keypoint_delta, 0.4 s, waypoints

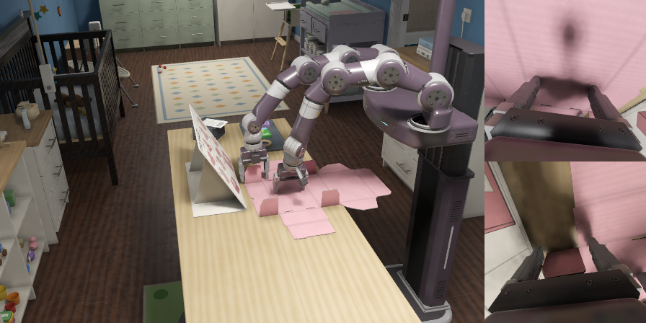R 11 936 1655, 1 100 0, 98 -1 18, 87. L 139 942 1566, -6 94 33, -98 0 -18, 94. Base. Camera 961, -2 47 89, 100 4 0

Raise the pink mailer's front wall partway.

R505494489500501497499501504 L501506500499500501499500501 B500500500
